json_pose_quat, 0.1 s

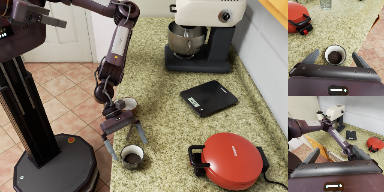R 320 56 442, 18 84 -51, 98 -18 6, 110. L 623 53 70, 76 -20 -62, -26 -97 -1, 110. Camera 962 -299 762, -46 57 -68, 77 64 2
{"right": {"position": [0.320, 0.056, 0.442], "rotation": [0.297, -0.658, -0.568, -0.396], "gripper": 0.110}, "left": {"position": [0.623, 0.053, 0.070], "rotation": [0.055, 0.891, -0.119, 0.434], "gripper": 0.110}}

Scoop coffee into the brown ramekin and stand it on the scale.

{"right": {"rotation": [0.296, -0.658, -0.568, -0.396]}, "left": {"position": [0.624, 0.053, 0.066], "gripper": 0.098}}
